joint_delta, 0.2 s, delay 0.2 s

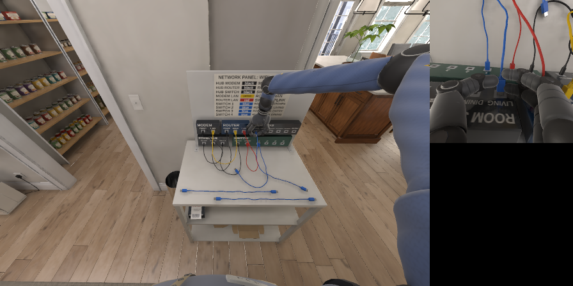R joints 105 34 -123 84 -63 11 50, 905 -287 194, 8 2 -100, -1 100 2, 7, tips 0 -17 159, 15 10 160, -15 16 160. Torso joints 853. Base. Head 0 42. Camera 141 -7 815, 74 0 -67, 0 -100 0

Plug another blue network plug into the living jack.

R498494500487500504495493t500514492i500488494m500488494 B500500500 E501500
